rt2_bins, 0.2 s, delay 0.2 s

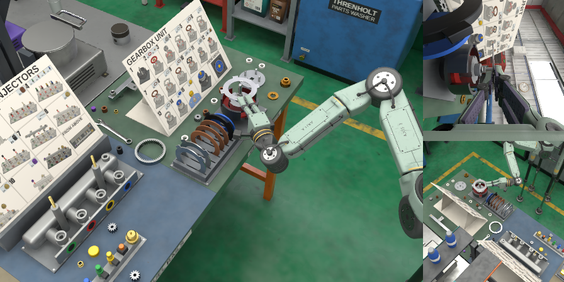R 833 -147 129, 76 -65 0, 0 0 100, 3. Base. Camera 378 768 1143, 35 -54 -77, -85 -53 -1

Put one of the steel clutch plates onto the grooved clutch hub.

0 128 128 128 128 128 128 255 128 128 128
